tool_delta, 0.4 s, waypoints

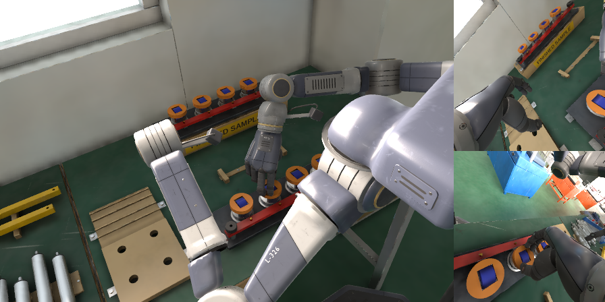R 52 681 610, 0 100 -1, -34 -1 -94, 35, tips 15 22 124, 24 72 126, 6 72 125, -10 40 66, -22 39 60. L -164 607 578, 0 100 0, 26 0 -97, 66, tips 15 -6 125, 24 -87 126, 6 -88 125, -10 -40 66, -22 -39 60. Base. Camera 760, -6 68 73, 100 8 0

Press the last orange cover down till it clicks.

R501499520500500500501t500499501i500501500m500500500r500500500l500500500 L500500500500500500499t500500500i500501500m500501500r500500500l500500500 B500500500
